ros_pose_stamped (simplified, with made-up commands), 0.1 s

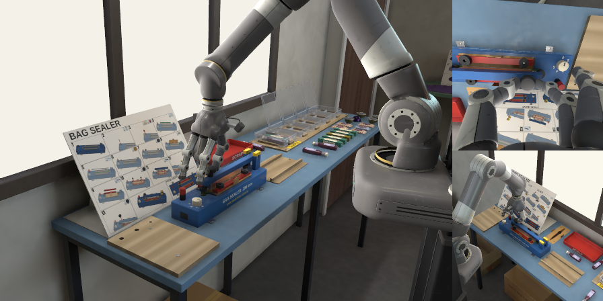R 568 -75 124, 1 2 -100, 29 96 2, 24, tips 0 -25 175, 30 94 176, 0 23 177, -30 95 176. Base. Camera 195 1032 595, 27 -90 -34, -96 -29 3
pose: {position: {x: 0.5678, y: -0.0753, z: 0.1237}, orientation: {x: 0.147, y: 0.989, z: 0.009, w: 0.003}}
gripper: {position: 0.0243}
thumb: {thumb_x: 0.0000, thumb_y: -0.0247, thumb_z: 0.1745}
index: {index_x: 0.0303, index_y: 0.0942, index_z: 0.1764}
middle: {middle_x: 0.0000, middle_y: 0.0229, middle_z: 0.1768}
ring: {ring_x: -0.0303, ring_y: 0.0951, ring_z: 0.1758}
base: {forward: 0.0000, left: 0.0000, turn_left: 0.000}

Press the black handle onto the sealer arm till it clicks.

pose: {position: {x: 0.5678, y: -0.0752, z: 0.1141}, orientation: {x: 0.147, y: 0.989, z: 0.009, w: 0.001}}
gripper: {position: 0.0096}
thumb: {thumb_x: 0.0000, thumb_y: 0.0031, thumb_z: 0.1620}
index: {index_x: 0.0303, index_y: 0.0949, index_z: 0.1763}
middle: {middle_x: 0.0000, middle_y: -0.0194, middle_z: 0.1550}
ring: {ring_x: -0.0303, ring_y: 0.0949, ring_z: 0.1759}
base: {forward: 0.0001, left: 0.0000, turn_left: 0.000}
